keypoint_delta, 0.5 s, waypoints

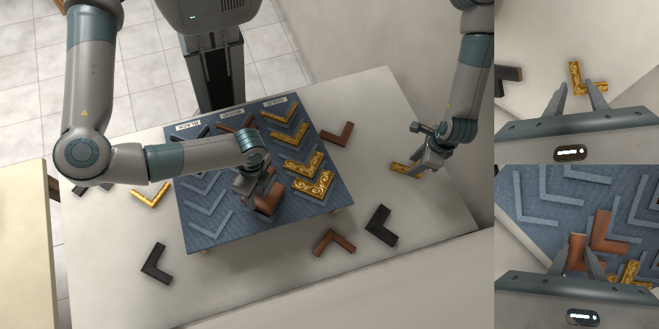R 5 944 265, 6 98 -20, 48 15 86, 38. L 528 1033 400, 0 100 0, 36 0 93, 47. Base. Camera 1086, -2 93 37, 100 2 0

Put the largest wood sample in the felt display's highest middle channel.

R497501498504501508494498491 L497498499 B500500500
